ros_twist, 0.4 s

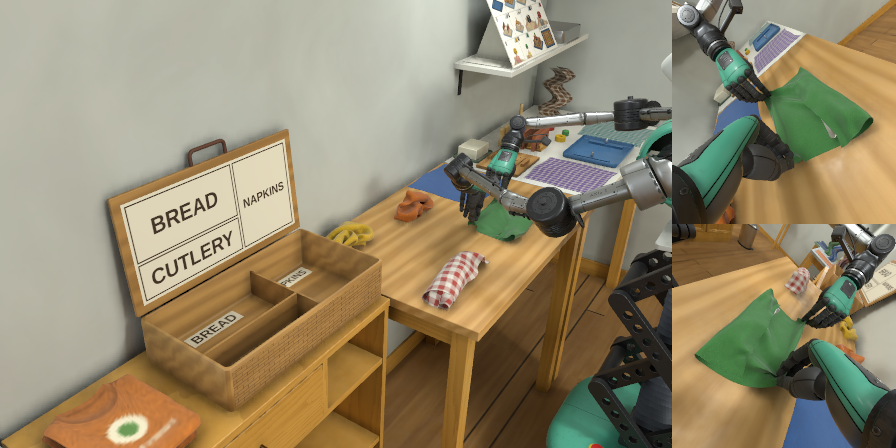R 570 -141 844, 1 1 -100, -7 100 1, 0, tips 15 49 123, 20 61 126, 4 59 125, -13 52 122, -28 55 110. L 569 65 844, 0 -2 -100, -1 100 -2, 0, tips 15 -39 125, 20 -51 126, 4 -47 126, -13 -47 122, -27 -49 109. Base. Camera -127 1665 1712, 53 -71 -46, -80 -60 0

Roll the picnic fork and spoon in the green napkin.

right_twist: {linear: {x: -0.029, y: 0.003, z: 0.046}, angular: {x: 0.00, y: -0.13, z: -0.07}}
right_gripper: {position: 0.000}
right_thumb: {thumb_x: 0.000, thumb_y: 0.000, thumb_z: 0.000}
right_index: {index_x: 0.000, index_y: 0.000, index_z: 0.000}
right_middle: {middle_x: 0.000, middle_y: 0.000, middle_z: 0.000}
right_ring: {ring_x: 0.000, ring_y: 0.000, ring_z: 0.000}
right_little: {little_x: 0.000, little_y: 0.000, little_z: 0.000}
left_twist: {linear: {x: -0.035, y: -0.003, z: 0.046}, angular: {x: 0.03, y: -0.13, z: 0.03}}
left_gripper: {position: 0.001}
left_thumb: {thumb_x: 0.000, thumb_y: 0.000, thumb_z: 0.000}
left_index: {index_x: 0.000, index_y: 0.000, index_z: 0.000}
left_middle: {middle_x: 0.000, middle_y: 0.000, middle_z: 0.000}
left_ring: {ring_x: 0.000, ring_y: 0.000, ring_z: 0.000}
left_little: {little_x: 0.000, little_y: 0.000, little_z: 0.000}
cmd_vel: {linear: {x: 0.000, y: 0.000}, angular: {z: 0.000}}
